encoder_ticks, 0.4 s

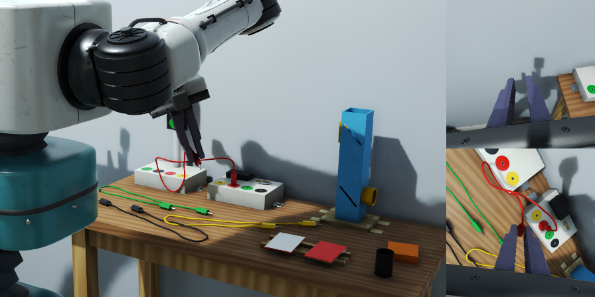R joints 106 8 -114 82 -90 76 29, 546 -53 114, 27 -18 -95, 65 -69 32, 13. L joints 116 67 -125 118 -133 48 -111, 588 310 185, 76 -3 -65, -4 -100 0, 20. Torso joints 306. Base. Camera -644 -724 493, 86 44 -26, 46 -89 2
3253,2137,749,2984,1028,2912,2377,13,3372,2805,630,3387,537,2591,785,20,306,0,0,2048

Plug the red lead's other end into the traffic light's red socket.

3267,2116,757,3041,937,2850,2633,0,3372,2805,630,3387,537,2591,784,20,306,0,0,2048
